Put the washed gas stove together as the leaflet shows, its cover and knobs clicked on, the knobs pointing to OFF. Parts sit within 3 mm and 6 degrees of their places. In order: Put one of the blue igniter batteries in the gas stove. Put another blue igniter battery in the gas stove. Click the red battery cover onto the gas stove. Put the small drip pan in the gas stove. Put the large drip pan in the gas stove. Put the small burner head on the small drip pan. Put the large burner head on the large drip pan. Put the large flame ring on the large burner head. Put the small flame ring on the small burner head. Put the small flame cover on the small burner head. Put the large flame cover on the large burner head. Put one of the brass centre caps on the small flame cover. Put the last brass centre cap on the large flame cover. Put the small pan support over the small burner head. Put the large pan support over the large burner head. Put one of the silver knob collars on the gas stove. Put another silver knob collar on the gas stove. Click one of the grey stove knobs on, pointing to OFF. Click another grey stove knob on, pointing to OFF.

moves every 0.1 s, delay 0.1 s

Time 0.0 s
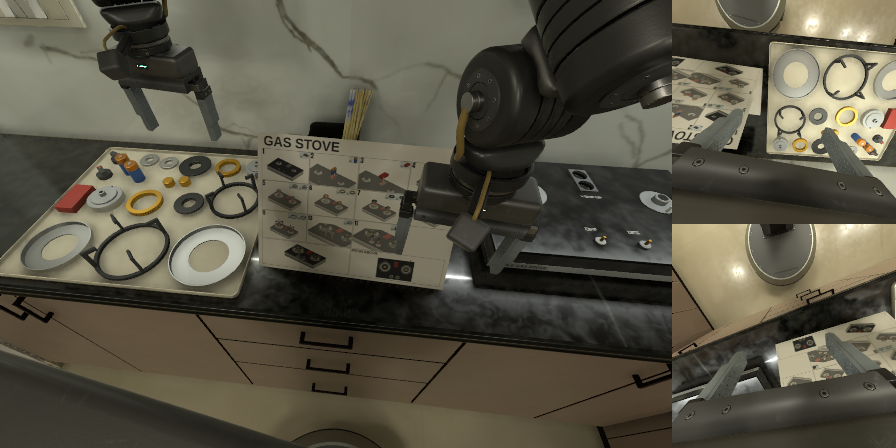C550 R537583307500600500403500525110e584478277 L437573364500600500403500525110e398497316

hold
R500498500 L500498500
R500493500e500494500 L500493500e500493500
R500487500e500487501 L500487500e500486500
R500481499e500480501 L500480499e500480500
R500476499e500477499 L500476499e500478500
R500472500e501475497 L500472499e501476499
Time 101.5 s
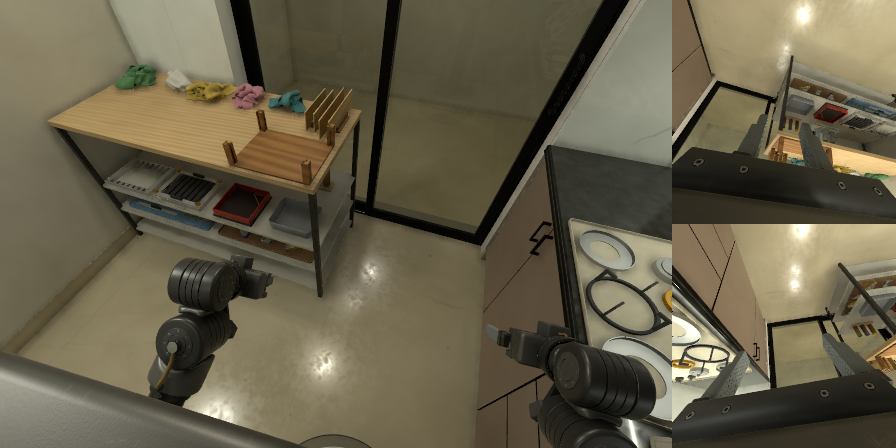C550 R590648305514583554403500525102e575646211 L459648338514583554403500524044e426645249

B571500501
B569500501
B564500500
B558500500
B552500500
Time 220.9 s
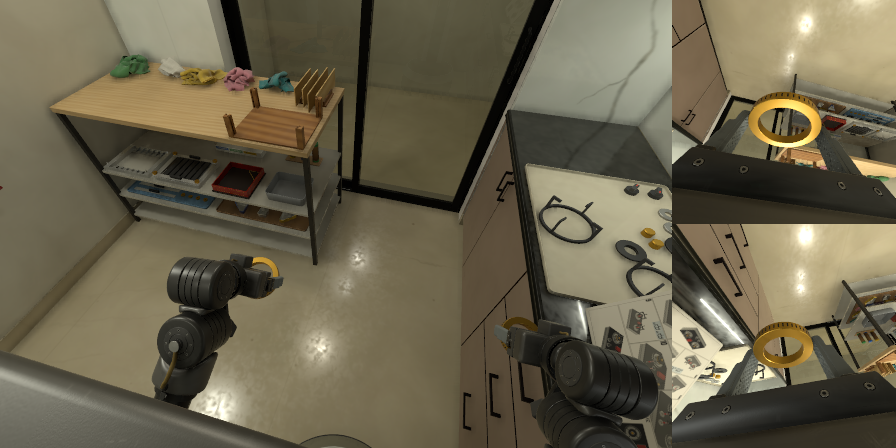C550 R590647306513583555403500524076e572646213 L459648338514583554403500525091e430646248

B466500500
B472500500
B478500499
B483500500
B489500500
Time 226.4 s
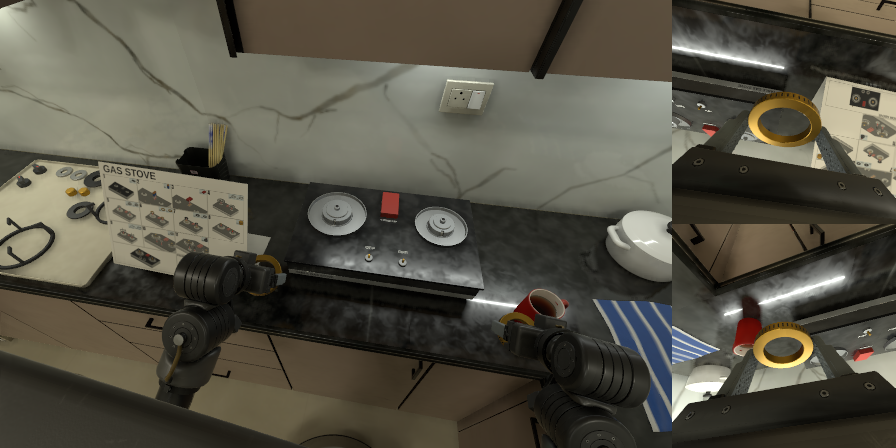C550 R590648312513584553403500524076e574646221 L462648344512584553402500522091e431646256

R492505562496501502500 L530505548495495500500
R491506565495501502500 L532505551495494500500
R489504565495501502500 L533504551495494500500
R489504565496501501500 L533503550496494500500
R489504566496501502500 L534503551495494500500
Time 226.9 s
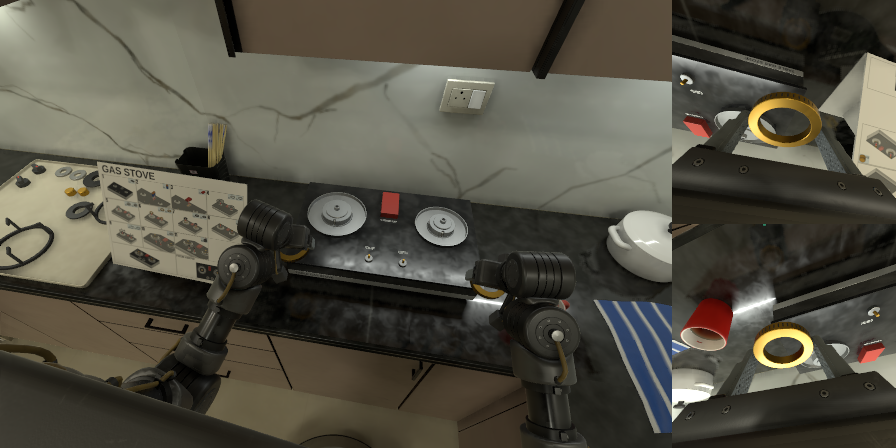C550 R585651344513589545404500527076e579640252 L478651369506588546401501512091e439640285

R490504566496501502500 L534504552495494500500
R490504566496501502500 L534504552495494500500
R489504566496501501500 L534504550496494500500
R489504563496501501500 L532503547496494500500
R490503556496501502500 L528503542496495500500
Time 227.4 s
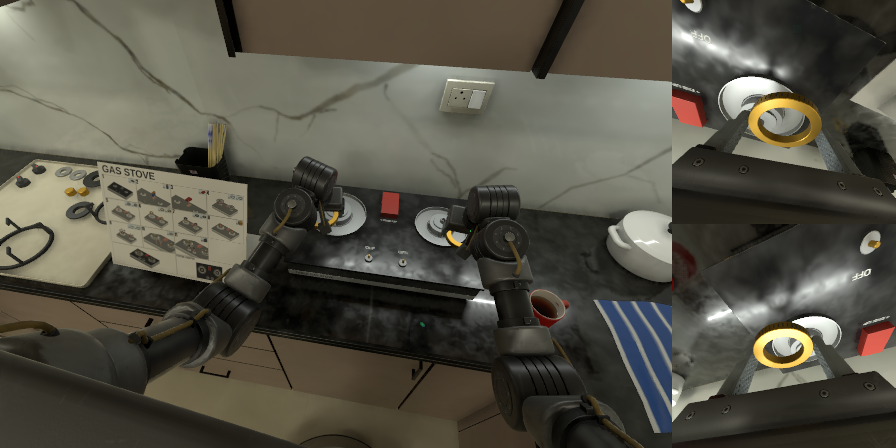C550 R581654375512592537404500529076e575626276 L493654392501592539400500502091e452628305

R492503547497501502500 L524502535497496500500
R493506532 L517506523498497500500
R495510519499500500500 L510510512
R497508507 L504508504
R498501502
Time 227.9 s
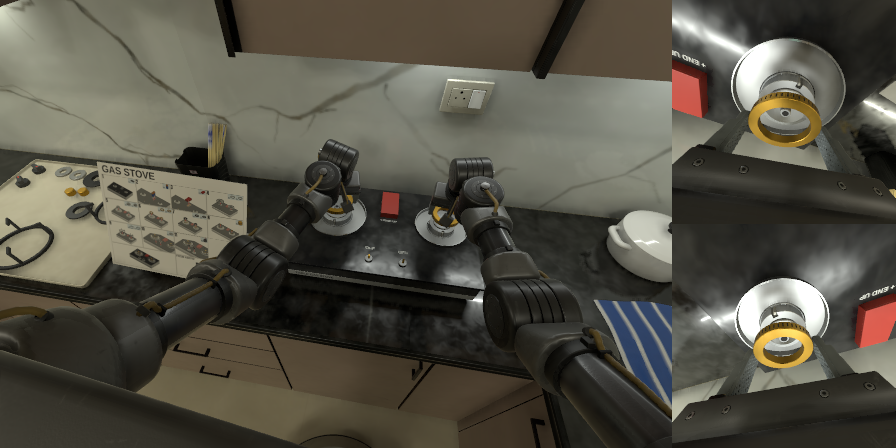C550 R578658394511594532405500530076e570604298 L502658406498594535400500496091e465612319

L500498499500500500500
hold
hold
hold
R500499498 L501499499
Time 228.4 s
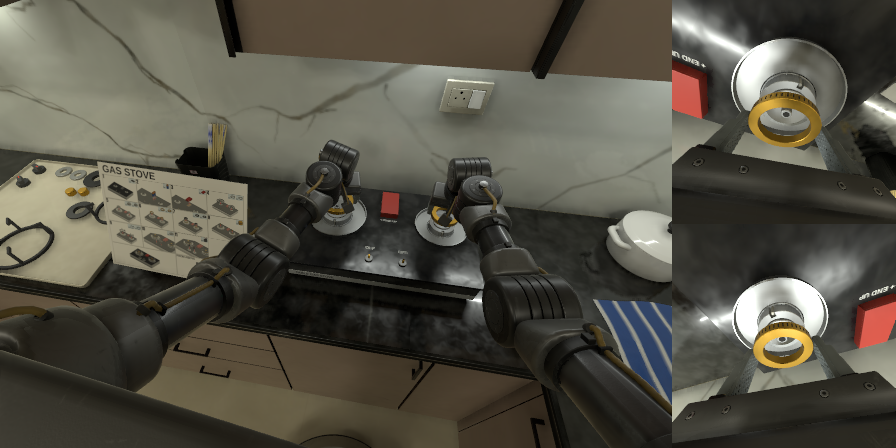C550 R578658394511594533405500530076e570604298 L502658406498594534400500496091e466612319

hold
hold
hold
hold
R500505500 L500503500
R500510500 L499507500
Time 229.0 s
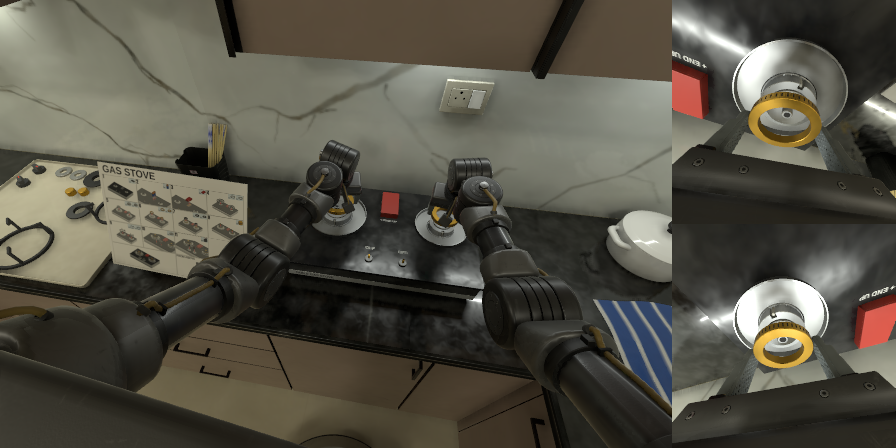C550 R578658394511594533405500530076e571604298 L502658406498594534400500496091e466612319

R500511500 L499508499
R500508500 L498508499500500499500
R500506500 L499506499
R500504499 L499505499
R500503500 L500504499
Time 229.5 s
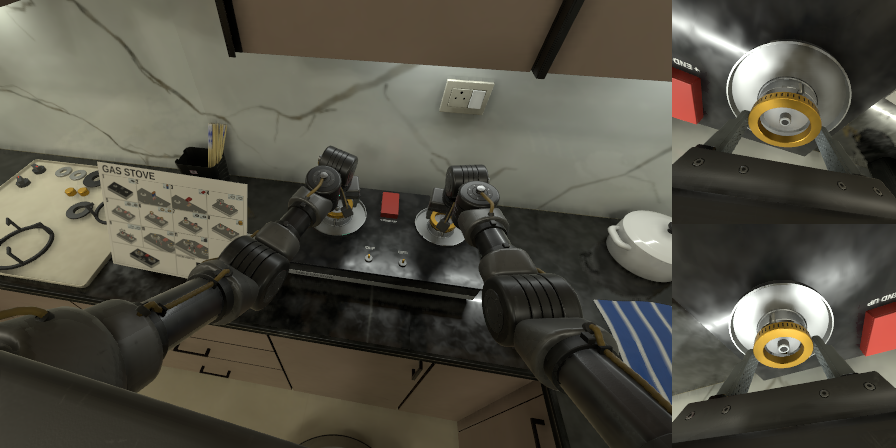C550 R578664394511594533405500530076e570603298 L502662406499594534400501496091e466612319

R500504500 L500504499
L500504499
L500504500
hold
R500500499500501501500
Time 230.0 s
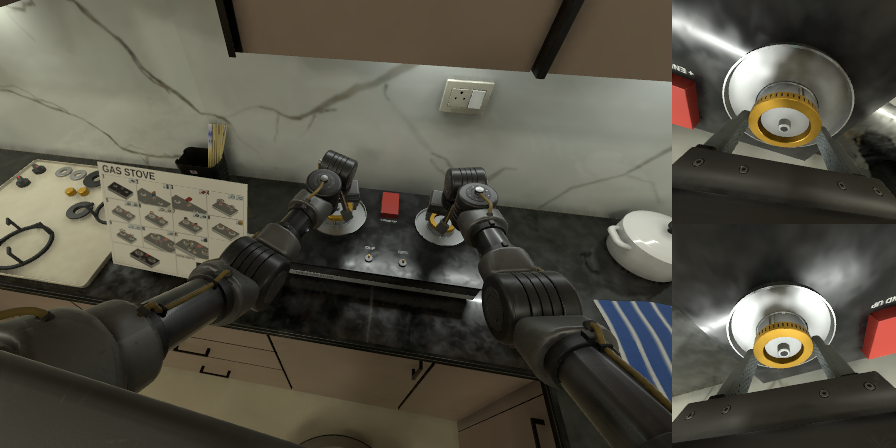C550 R578665394511594533405501530076e570603299 L502665406499594534400501496091e466612319

L500499499
hold
R500500499500500500512 L500500499500500500512
hold
hold
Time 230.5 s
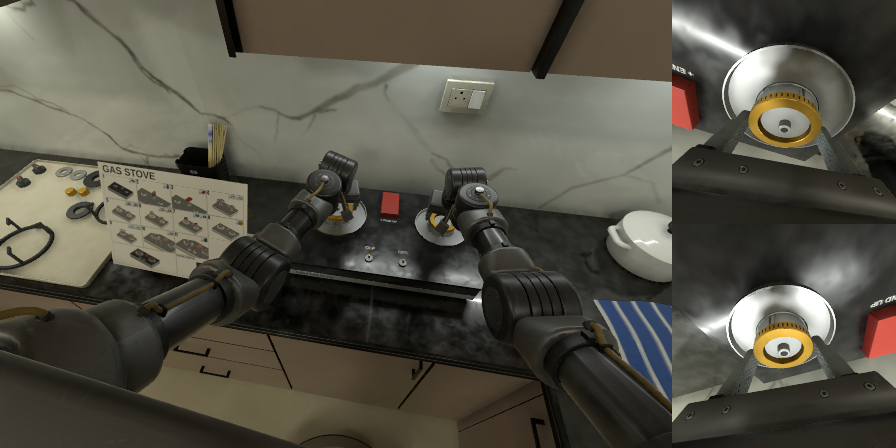C550 R578665394511594533405500530078e570603299 L502665407499594534400501496091e466612319

hold
R500498500 L500498500
R500489500 L500489500
R500478497 L499480499
R502475485502499499500 L493476490501501500500
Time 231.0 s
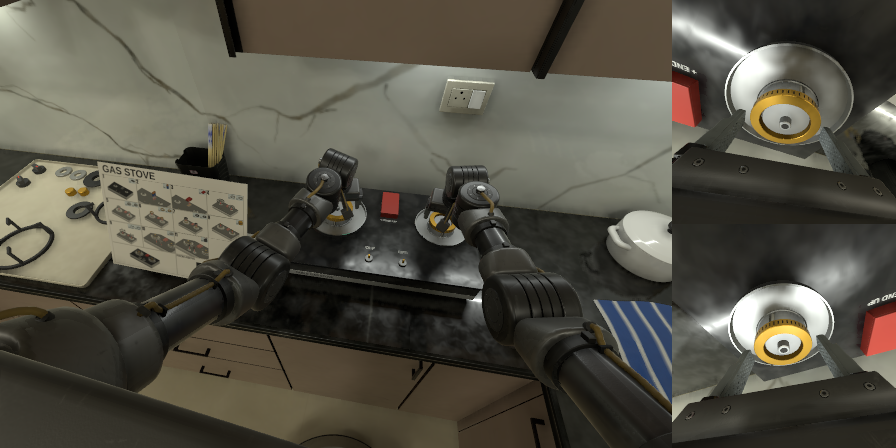C550 R578661394510594533405500531088e570604298 L502661406499594534400501496103e466612319

R505477471503499499500 L487477480503503500500
R506485455504499499500 L479482467504505500500
R508489443504499499500 L473488456505505500500
R508495435504499499500 L468494449505506500500
R508495435504499498500 L468496448505506500500
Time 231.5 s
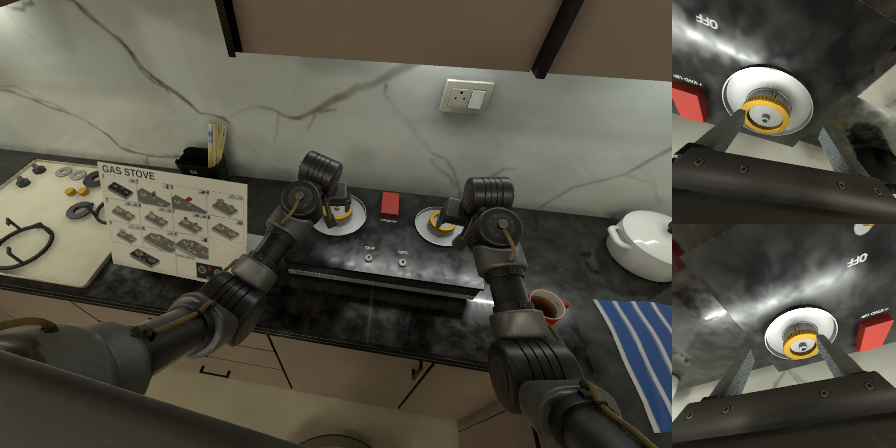C550 R581653374511592539404499529088e574623281 L493653392502591540400501502103e455625309

R508496435504498498500 L467496449504506500500
R509496435504498498500 L467496449504506500500
R510496435504499499500 L467495449505506500500
R509495435504499499500 L468495448505506500500
R508495437504499499500 L468495449504505500500
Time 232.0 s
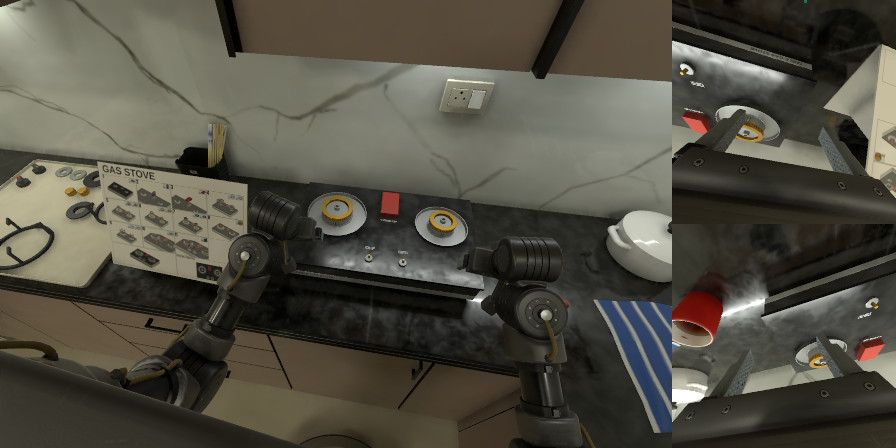C550 R585650338512587547403499526088e578642245 L474650363508587549401501515103e436642279

R508496438504499498500 L469496451504505500500
R508496443504499498500 L472497457504505500500
R508497450504499499500 L476497463504504500500
R507498460503499499500 L481497469503503500500
R505498469 L485498476502503500500
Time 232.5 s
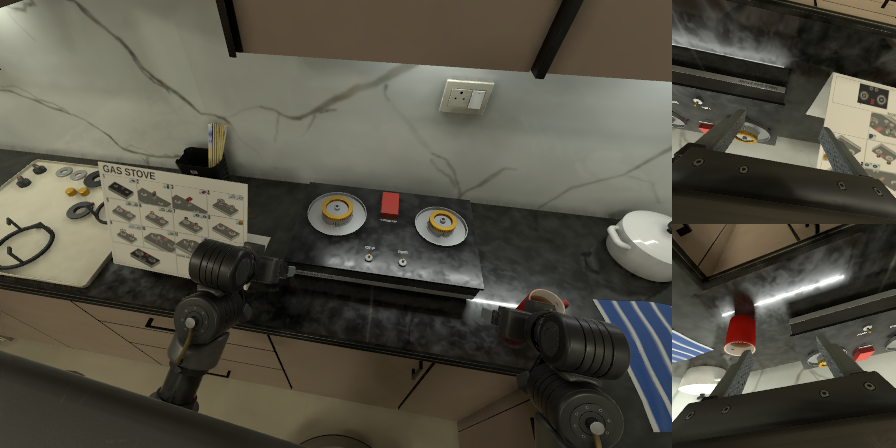C550 R589648311513583554403499524088e573646218 L461648342513583554403500522103e430646253

R503499481501500499500 L490499486
R502500492
L499501500
hold
hold
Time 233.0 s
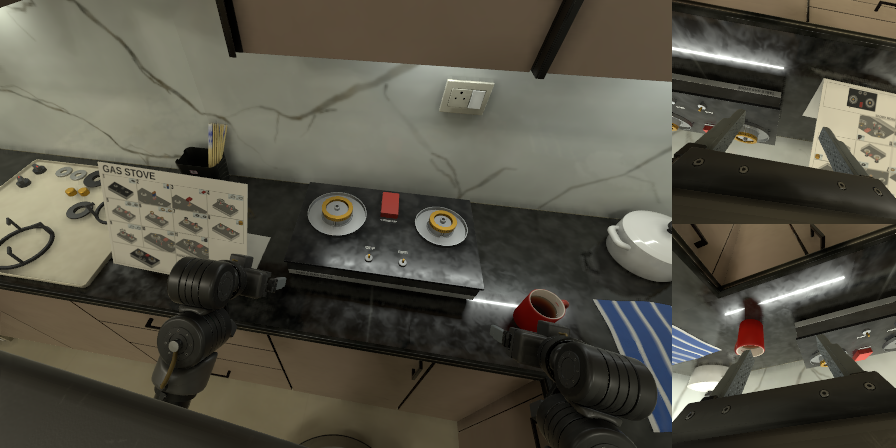C550 R590648305513583555403500524088e572646212 L459648338514583554403500524103e430646248

hold
hold
B500500504
B500500510
B500500518
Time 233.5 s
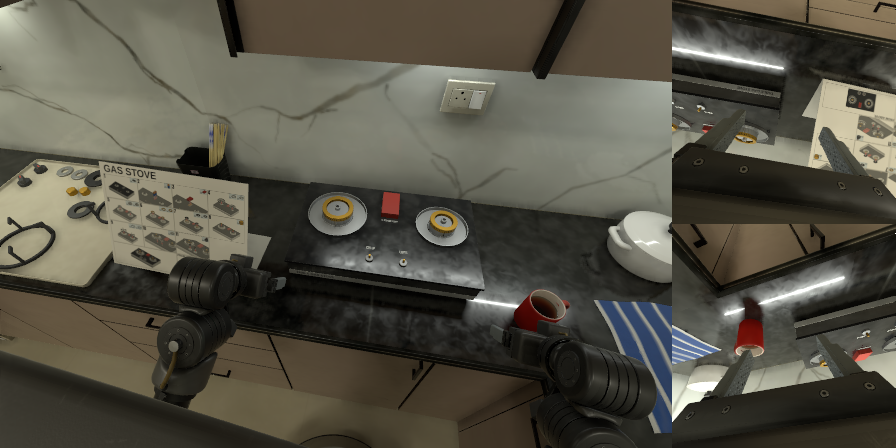C550 R590648305514583555403500524088e572646212 L459648338513583554403500524103e430646248

R499500500 B500500526
B500500532
R499500500 L499500500 B500500539
B500500544
R500500501 B500500550
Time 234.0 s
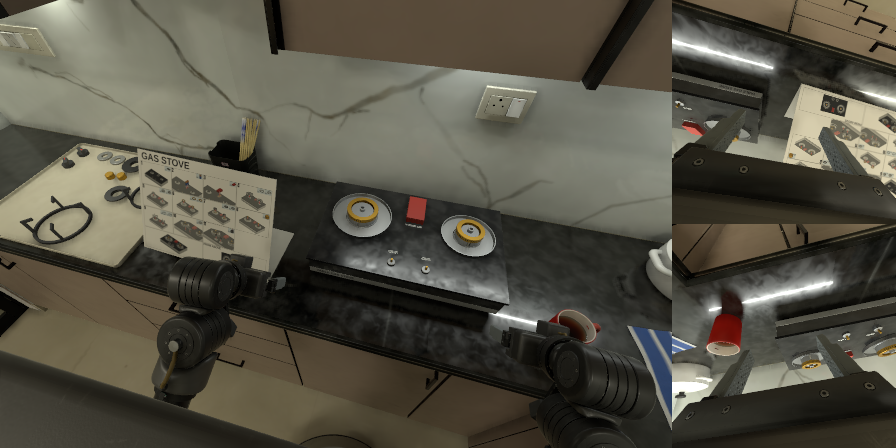C550 R590648305514583555403500524088e573646212 L458648338513583554403500524103e430646248

L499500499 B500500556
B500500561
R499500500 B500500566
B500500570
B500500574
